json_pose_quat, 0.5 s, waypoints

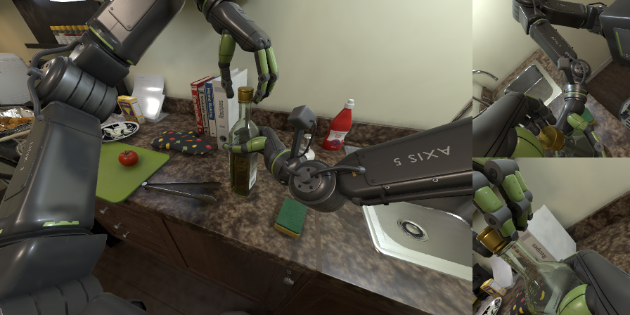R 422 150 216, 12 97 -22, 99 -12 1, 39, tips 15 12 124, 21 67 125, 4 65 125, -13 70 122, -28 88 110. L 414 128 329, -3 -1 -100, 14 99 -1, 45, tips 15 -17 124, 21 -77 125, 4 -77 125, -12 -77 122, -28 -79 110. Head 20 38. Camera 105 31 423, 74 27 -62, 34 -94 0
{"right": {"position": [0.422, 0.150, 0.216], "rotation": [0.411, -0.583, -0.520, -0.469], "gripper": 0.039, "thumb": [0.015, 0.012, 0.124], "index": [0.021, 0.067, 0.125], "middle": [0.004, 0.065, 0.125], "ring": [-0.013, 0.070, 0.122], "little": [-0.028, 0.088, 0.110]}, "left": {"position": [0.414, 0.128, 0.329], "rotation": [0.013, -0.070, -0.997, 0.006], "gripper": 0.045, "thumb": [0.015, -0.017, 0.124], "index": [0.021, -0.077, 0.125], "middle": [0.004, -0.077, 0.125], "ring": [-0.012, -0.077, 0.122], "little": [-0.028, -0.079, 0.110]}, "head": [0.349, 0.662]}

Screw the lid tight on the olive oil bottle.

{"right": {"position": [0.422, 0.150, 0.217], "rotation": [0.410, -0.585, -0.521, -0.467], "gripper": 0.024, "thumb": [0.018, 0.036, 0.121], "index": [0.021, 0.052, 0.121], "middle": [0.004, 0.053, 0.119], "ring": [-0.013, 0.064, 0.120], "little": [-0.028, 0.089, 0.109]}, "left": {"position": [0.415, 0.125, 0.329], "rotation": [0.015, 0.449, -0.894, 0.002], "gripper": 0.044, "thumb": [0.015, -0.016, 0.124], "index": [0.021, -0.076, 0.125]}, "head": [0.350, 0.663]}
